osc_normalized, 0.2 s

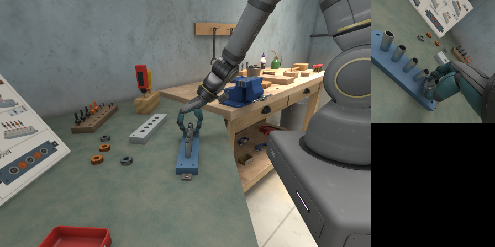R 394 -179 905, 0 0 -100, 100 0 0, 25, tips 13 19 104, 20 56 106, 6 57 105. Base. Camera 348 378 1167, 10 -91 -39, -99 -9 -4

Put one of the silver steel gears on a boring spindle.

[-0.001, 0.001, -0.026, 0.000, 0.000, 0.000, 0.76, 0.000, 0.000, 0.000, 0.000, 0.000, 0.000, 0.000, 0.000, 0.000, 0.000, 0.000, 0.000]
